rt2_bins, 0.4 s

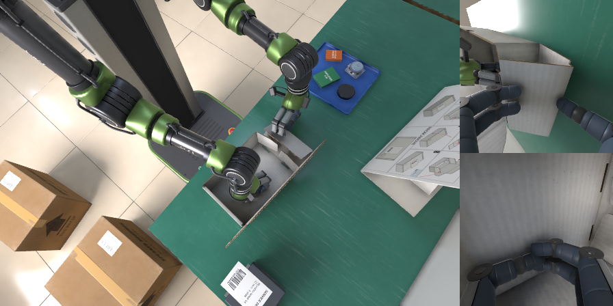R 526 -93 -1, 21 40 -89, 7 90 42, 0, tips 0 1 123, 12 1 124, -12 0 127. L 479 78 61, 19 -68 -71, 5 73 -68, 44, tips 0 34 129, 12 -27 130, -12 -27 130. Base. Camera 627 -229 846, -29 18 -94, 76 64 -11

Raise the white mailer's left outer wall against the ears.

0 128 128 128 128 128 128 254 128 129 129 128 128 128 128 127 129 127 115 144 116 129 129 172 128 128 128 128 128 128 128 128 128 128 128 128
